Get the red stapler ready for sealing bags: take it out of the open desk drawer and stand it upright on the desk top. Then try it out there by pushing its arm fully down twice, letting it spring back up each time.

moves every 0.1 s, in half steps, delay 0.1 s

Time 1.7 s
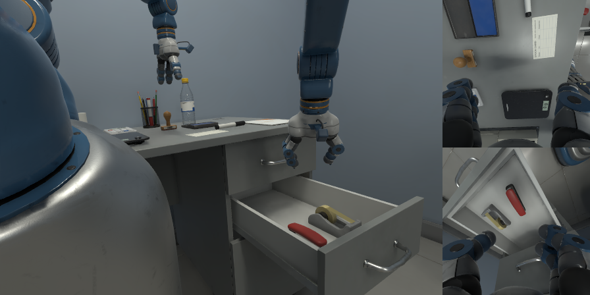C511 R554541391503596528401500512061t500458616i515541617m485541617e532442317 L460475457500600500550500414115t500572616i515429617m485429617e425394392

R508608520511464493500
R502608518511464493500
R498604518511470493500
R497598520509476493500
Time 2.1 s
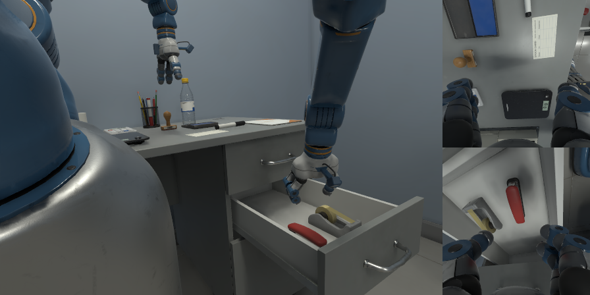C511 R555565395499594535401504486065t500456616i515543617m485543617e536466319 L460475457500600500550500414115t500572616i515429617m485429617e425394392

R499584521506482496500
R500566519503490497500
R500542513
hold
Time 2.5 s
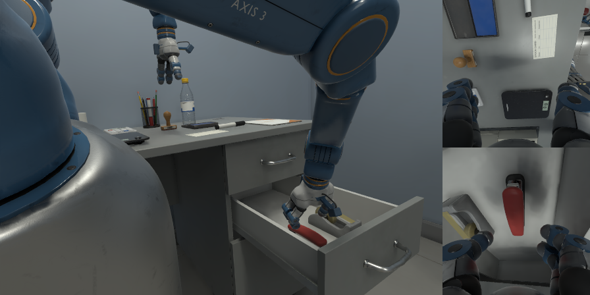C511 R554580399498593538403507478065t500456616i515543617m485543617e532482321 L460475457500600500550500414115t500572616i515429617m485429617e425394392

hold
R500498500
hold
R501504503t500503500i500497500m500497500
